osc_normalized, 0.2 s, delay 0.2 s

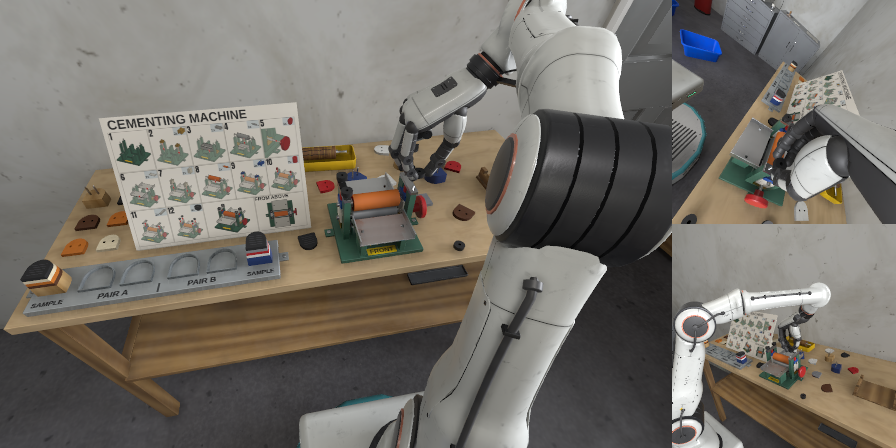R 528 -125 194, 3 -1 -100, 7 100 0, 13, tips 22 49 176, 34 84 177, 8 83 177, -14 60 80, -31 60 72. Base. Head -10 46. Camera 21 142 589, 69 -12 -72, -17 -99 0

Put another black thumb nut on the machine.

[-0.002, -0.002, -0.004, 0.000, 0.000, 0.000, 1.00, 0.000, 0.000, 0.000, 0.000, 0.000, 0.000, 0.000, 0.000, 0.000, 0.000, 0.000, 0.000, 0.000, 0.000, 0.000, 0.000, 0.000, 0.000, 0.000, 0.000]
